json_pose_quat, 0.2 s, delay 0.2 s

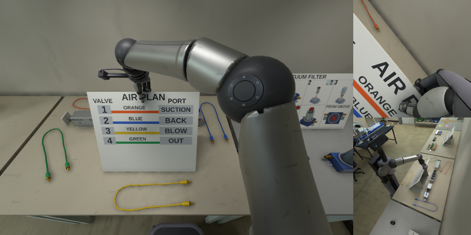R 530 128 1144, -22 0 -98, 98 1 -22, 0, tips 13 32 104, 19 44 105, 6 43 106, -9 35 51. Base. Head 0 49. Camera 129 -1 1493, 66 0 -75, 0 -100 0
{"arm": {"position": [0.530, 0.128, 1.144], "rotation": [0.078, -0.700, -0.705, 0.079], "gripper": 0.000, "thumb": [0.013, 0.032, 0.104], "index": [0.019, 0.044, 0.105], "middle": [0.006, 0.043, 0.106], "ring": [-0.009, 0.035, 0.051]}, "base": [0.000, 0.000, 0.000], "head": [0.002, 0.850]}

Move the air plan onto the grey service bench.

{"arm": {"position": [0.507, 0.129, 1.154], "rotation": [0.078, -0.701, -0.705, 0.080], "thumb": [0.014, 0.045, 0.100], "index": [0.019, 0.041, 0.104], "middle": [0.005, 0.036, 0.102], "ring": [-0.009, 0.036, 0.048]}, "head": [0.003, 0.850]}
